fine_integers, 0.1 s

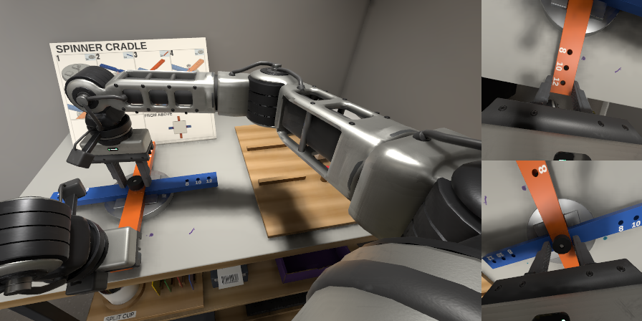R 517 -94 53, 0 1 -100, 58 81 0, 43. L 369 -10 27, 30 -17 -94, -49 -87 0, 36. Base. Head -40 40. Camera 105 -55 399, 58 -49 -64, -65 -76 0
51664,-9437,5337,-9610,-29888,-76,4313,36923,-1028,2672,29083,-7671,5180,3581,0,0,0,-7038,7010

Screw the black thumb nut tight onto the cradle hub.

51660,-9444,5329,-1683,-31338,-65,4312,36937,-1032,2680,29080,-7666,5191,131,-16,-1,1,-7013,7014
